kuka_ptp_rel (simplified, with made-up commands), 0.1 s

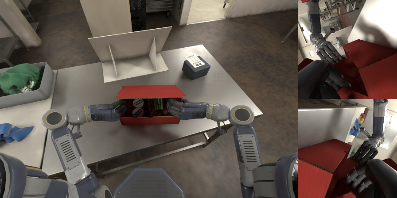R joints 106 22 -98 113 89 -74 -142, 420 -118 120, 82 44 -36, -47 88 0, 44, tips 15 17 125, 21 76 125, 4 76 126, -13 76 122, -27 78 109. L joints 85 -7 -57 116 70 -100 -147, 414 123 120, 85 -40 -36, 42 91 0, 0, tips 15 -38 124, 20 -53 125, 5 -52 124, -12 -52 120, -27 -52 109. Torso joints 515. Base. Head 0 55. Camera 103 0 605, 57 0 -82, 0 -100 0

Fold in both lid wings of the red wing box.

R: PTP_REL {A1 0.05, A2 5.60, A3 -3.41, A4 1.11, A5 3.90, A6 5.25, A7 -0.91}
R: GRIP(42.7)
L: PTP_REL {A1 0.03, A2 0.22, A3 -0.09, A4 0.11, A5 0.21, A6 0.05, A7 0.28}
SET_torso({t1 -1.1})
